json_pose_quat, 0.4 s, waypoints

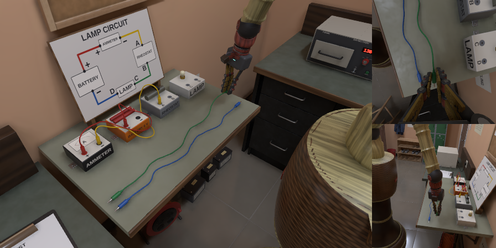R 585 -292 73, 15 6 -99, 97 -18 13, 11. Base. Camera 112 548 710, 48 -57 -66, -76 -64 0
{"arm": {"position": [0.585, -0.292, 0.073], "rotation": [0.023, 0.763, 0.641, 0.077], "gripper": 0.011}, "base": [0.000, 0.000, 0.000]}

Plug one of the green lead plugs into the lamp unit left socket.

{"arm": {"position": [0.620, -0.277, 0.111], "rotation": [0.016, 0.822, 0.493, 0.286], "gripper": 0.000}}
